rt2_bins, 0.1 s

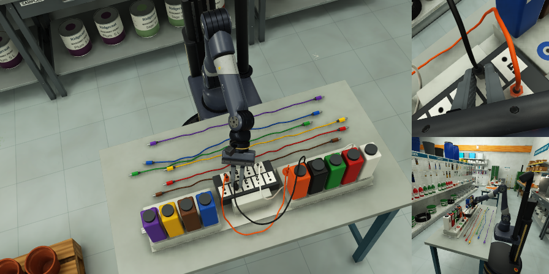R 582 -79 124, 64 -30 -71, -42 -91 1, 15. Base. Camera 1222 -237 1443, -55 7 -83, 27 96 -10

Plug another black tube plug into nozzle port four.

0 128 128 126 128 128 128 255 128 128 128
